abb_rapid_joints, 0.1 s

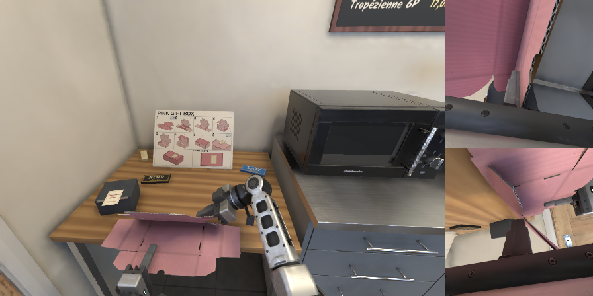R joints 30 -6 6 77 45 -89 111, 549 -52 72, 25 78 -57, -95 30 -1, 0. L joints 26 33 -75 84 -82 -46 39, 513 101 2, 95 -31 1, 1 -2 -100, 2. Torso joints 420. Base. Camera 129 -21 523, 87 -21 -45, -23 -97 0
T_ROB_R: MoveAbsJ [30.3,-5.5,5.6,77.1,44.9,-89.3,110.6], vmax, fine, tool0;
T_ROB_R: g_MoveTo 0.0;
T_ROB_L: MoveAbsJ [25.6,33.1,-75.3,84.3,-82.0,-46.3,39.3], vmax, fine, tool0;
T_ROB_L: g_MoveTo 1.7;
Set_torso [419.6];
Set_base [0.0,0.0,0.0];

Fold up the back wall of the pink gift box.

T_ROB_R: MoveAbsJ [26.8,-6.3,5.2,80.4,44.8,-89.5,110.7], vmax, fine, tool0;
T_ROB_L: MoveAbsJ [25.5,32.9,-75.0,84.4,-80.7,-46.2,37.3], vmax, fine, tool0;
T_ROB_L: g_MoveTo 0.3;
Set_base [-0.2,0.0,0.0];
